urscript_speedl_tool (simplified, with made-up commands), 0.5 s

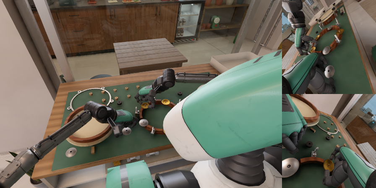R 15 545 558, -1 100 -6, -83 2 56, 22, tips 17 21 107, 17 71 108, 6 45 63, -10 43 57, -22 41 51. L -71 562 413, 0 100 -1, -75 0 -66, 29, tips 16 -16 107, 16 -77 108, 6 -43 74, -10 -40 66, -21 -40 59. Base. Camera 569, -1 64 77, 100 1 0

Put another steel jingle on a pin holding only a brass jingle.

right: speedl(in_tool([-0.047, -0.002, -0.078, -0.01, -0.01, 0.14]), a=5)
right: rq_move(170)
right: set_thumb([-0.002, -0.009, 0.001])
right: set_index([-0.002, 0.013, 0.000])
right: set_middle([0.000, -0.001, 0.016])
right: set_ring([0.002, -0.007, 0.011])
right: set_little([0.001, -0.003, 0.008])
left: speedl(in_tool([0.000, -0.001, 0.004, 0.00, 0.00, 0.00]), a=5)
left: rq_move(203)
left: set_thumb([0.002, -0.004, 0.001])
left: set_index([0.002, 0.008, 0.000])
left: set_middle([0.000, 0.000, 0.000])
left: set_ring([0.000, 0.000, 0.000])
left: set_little([0.000, 0.000, 0.000])
set_base([0.000, 0.000, 0.000])
